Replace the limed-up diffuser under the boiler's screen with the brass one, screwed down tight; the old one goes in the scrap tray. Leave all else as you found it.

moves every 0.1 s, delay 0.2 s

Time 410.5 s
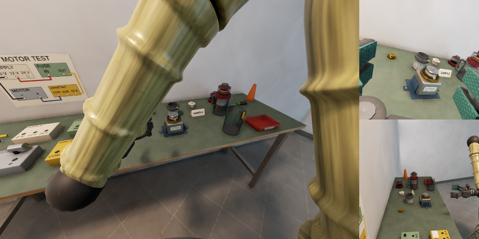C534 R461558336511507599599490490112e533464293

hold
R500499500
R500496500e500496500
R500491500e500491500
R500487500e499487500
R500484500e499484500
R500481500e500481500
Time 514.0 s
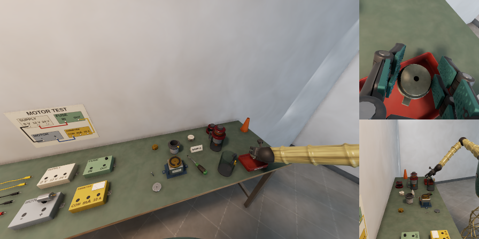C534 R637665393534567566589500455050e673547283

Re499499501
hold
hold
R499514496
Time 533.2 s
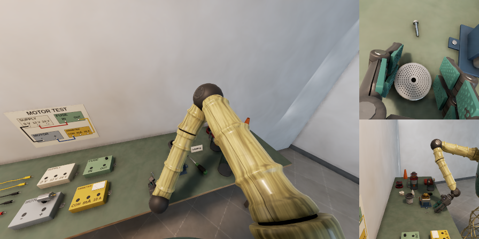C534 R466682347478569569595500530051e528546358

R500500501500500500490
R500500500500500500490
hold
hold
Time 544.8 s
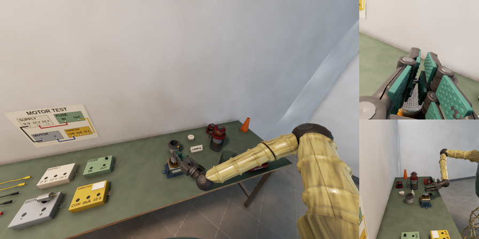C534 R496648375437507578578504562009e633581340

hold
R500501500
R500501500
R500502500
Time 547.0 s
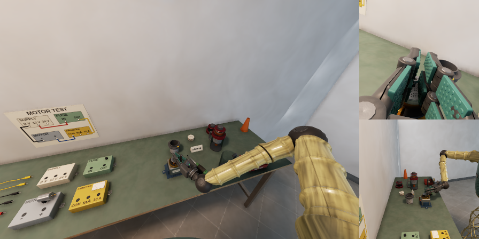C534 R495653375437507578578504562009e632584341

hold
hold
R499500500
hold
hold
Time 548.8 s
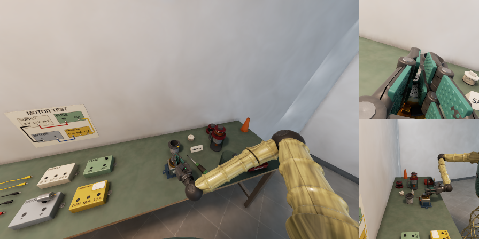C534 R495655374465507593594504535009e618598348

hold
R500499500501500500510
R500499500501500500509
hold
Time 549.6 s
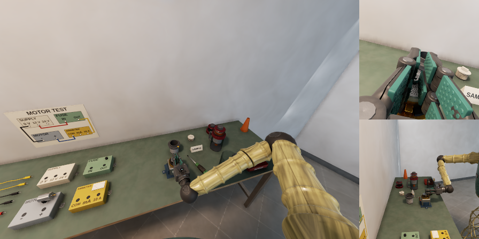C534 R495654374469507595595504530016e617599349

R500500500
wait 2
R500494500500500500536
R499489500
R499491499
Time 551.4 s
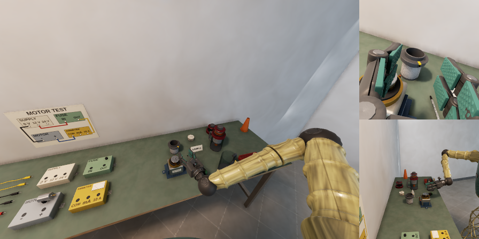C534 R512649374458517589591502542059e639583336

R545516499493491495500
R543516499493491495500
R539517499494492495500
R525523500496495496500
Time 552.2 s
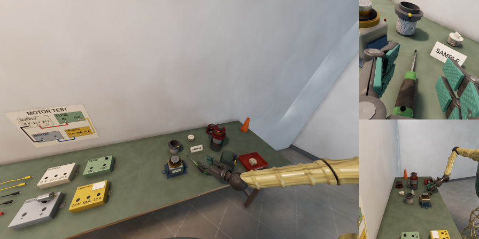C534 R541667373444535575580500560067e668577301

hold
R499500501
hold
hold
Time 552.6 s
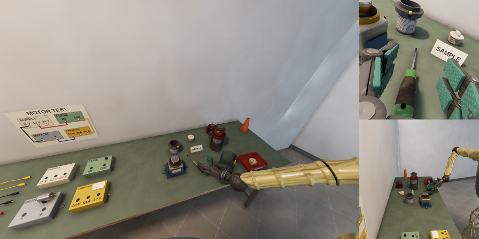C534 R541667373444535575580500560067e668577301

hold
hold
hold
R499500500
hold
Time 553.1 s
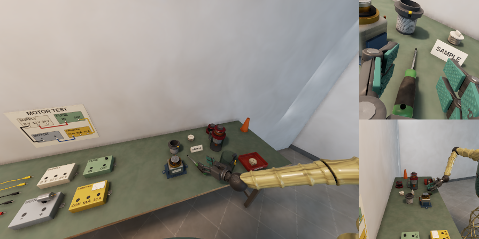C534 R541667373444535575580500560067e668577301

hold
R494514504500500500488
R490528508500500500484
R491529508
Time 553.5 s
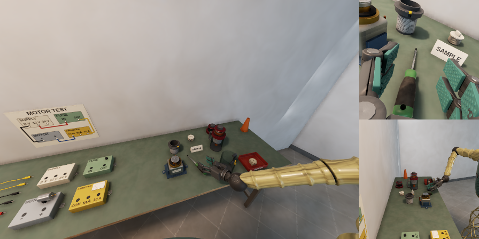C533 R541669374444535575580500560064e667579304

R495523505
R498518501
R499516499
R500510500
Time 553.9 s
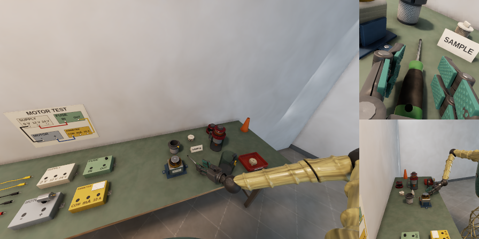C534 R538680376444535575580500560051e662585311

hold
hold
R499500500499500500460
R500500500499501500460
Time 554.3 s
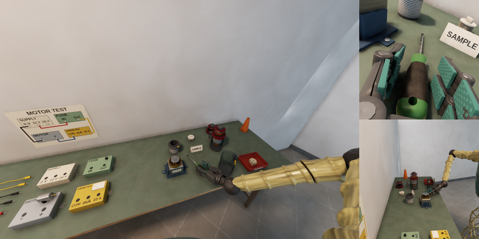C534 R538682376444535575580500560051e661586312

R500501500500500500460
R499501500500500500468
hold
hold
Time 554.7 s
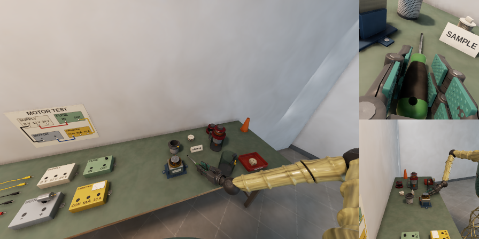C534 R538682377444535575580500559032e661586312

hold
hold
R499484500
R499466500499499500500
R498457500498498498500
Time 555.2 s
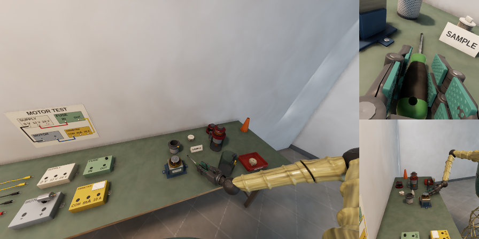C534 R538680376445536575581500559032e662585311

R496459499497496497500
R495468501495494496500
R494476502493493494500e497464500
R493479501493492493500e492459505
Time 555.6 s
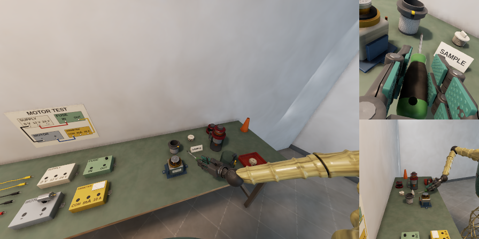C534 R537663377442542570577500564032e665571307

R493480500493491493500e486452509
R493480501493491493500
R493480501492492492500
R494480501492492491500
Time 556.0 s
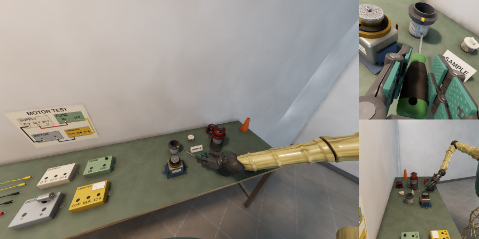C534 R535655377439555557568500573032e660551309

R494479501493491491500
R494478501493491490500
R494477501493489489500
R493477501493488487500
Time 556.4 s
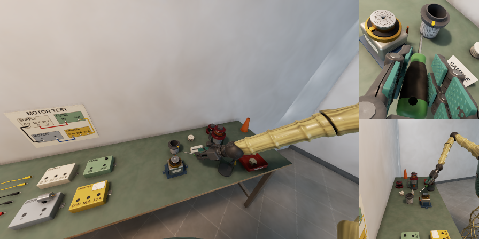C534 R532646377440568542558500582032e644523314

R492476501493487487500
R492474502493485485500e430440499
R493473502493482482500e431448496
R493474505494480480500e430456496
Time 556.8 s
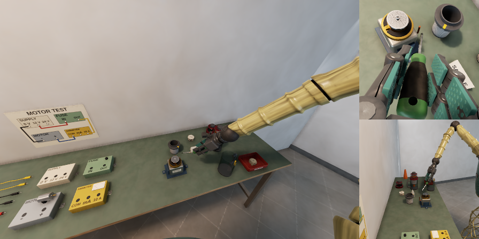C534 R530637377446580525543500590032e624501315

R491474508495478480500
R488476510497477480500
R486478512499476480500
R482479513501475480500e439486501
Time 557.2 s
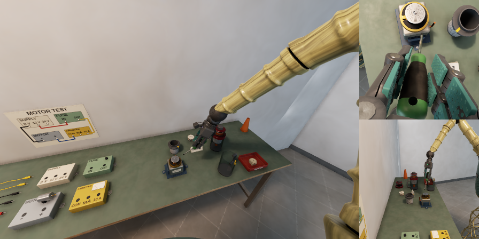C534 R526624380471596503508499600032e588478313

R477479513502475480500e442489499
R472479512504475481500e438490495
R467478510506474482500e436489488
R464480505508474483500e439489483
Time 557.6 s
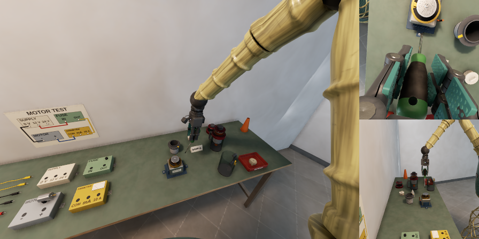C534 R517614385499600500471500596032e561473311

R464482500509473485500
R470487496509469489500
R479492492508464493500
R489498491505458497500e516492490
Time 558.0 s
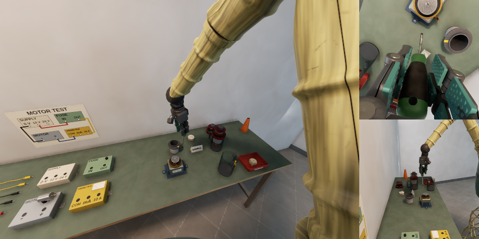C534 R503607386518597517433499574032e539468303

R497502492502453499500e545497504
R503506494500451500500e563504514
R504507496500452501500e573512520
R503506497500455501500e577520524
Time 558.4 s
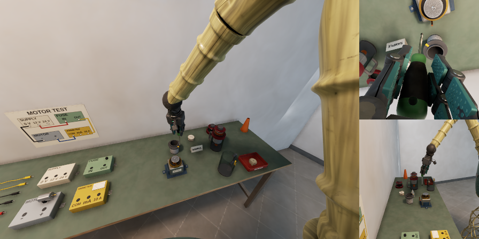C534 R499607383504595531401500514032e553466302

R502505497500459500500e573527525
R502505499500462500500e564530523
R501505500499462501500e562537524
R501505501499460500500e566548527
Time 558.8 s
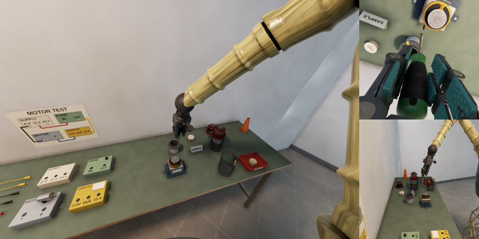C534 R500610381485595527413500451032e583477313

R501505502500458500500e563556528
R500506502500457501500e553558527
R499506503500457501500e540556525
R497506502500457500500e526552524
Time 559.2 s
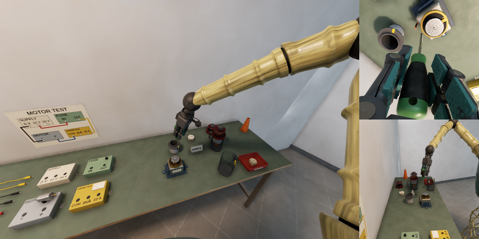C534 R500612382472595512458499409032e609500324

R495505502500457500500e514547524
R494505503500457500500e504541523
R493506503500455500500e495536524
R491506502500453500500e485531525
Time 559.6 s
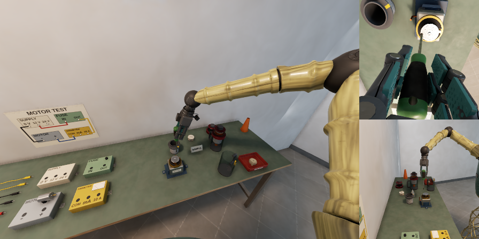C534 R499614383470595492522499403032e617520335

R489506501500451500500e478527525
R489506501500454501500
R493503500500472501500
R498501499500491500500
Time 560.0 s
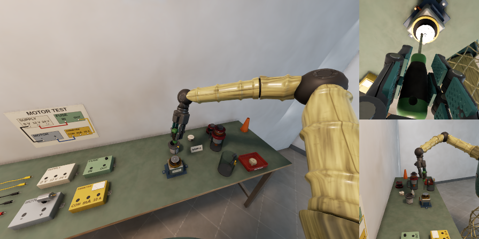C534 R496617384481595476576499435032e611530343

hold
hold
R502503495500511500500
R503506490500519500500
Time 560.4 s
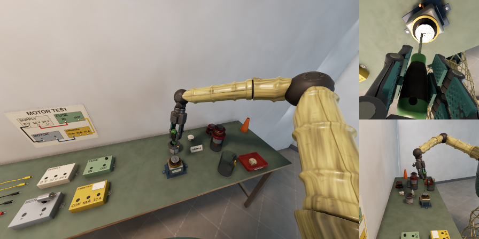C534 R495617384484595473585499448032e607533346

R504506488500514500500
R503507490500505500500
R500507495
R499506498500501500500
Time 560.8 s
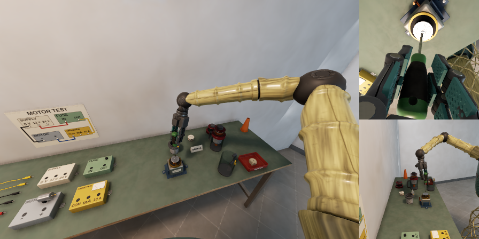C533 R496621380480595477574499433032e611531344

R500505499500505500500e503503500
R501506498500510500500e505501498
R502505497500519500500e508494493
R502504496499527499500e508486489
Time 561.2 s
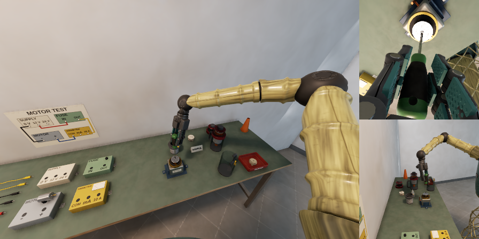C534 R496623379477595479568500427032e613532343

R502504496499531499500e506483488
R502504495499532499500e502479488
R501504495499531499500e497475488
R501504495499531498500e491472489
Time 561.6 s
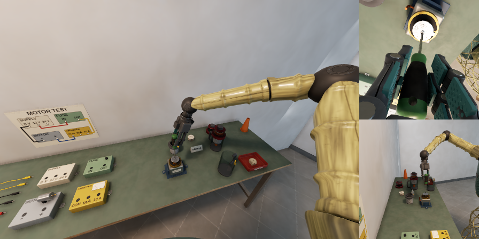C534 R497623378469595491530501405032e617524337

R500504495498532498500
R500504496498529499500
R500504497498518499500
hold
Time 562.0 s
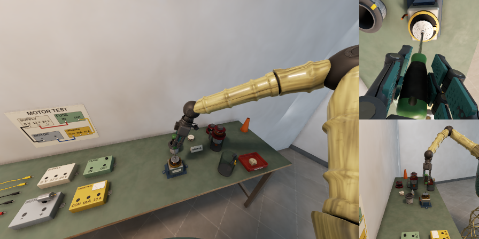C534 R497623376468595505484500401032e613510331

hold
hold
R499504497499515499500
R497504494499531498500e460457487
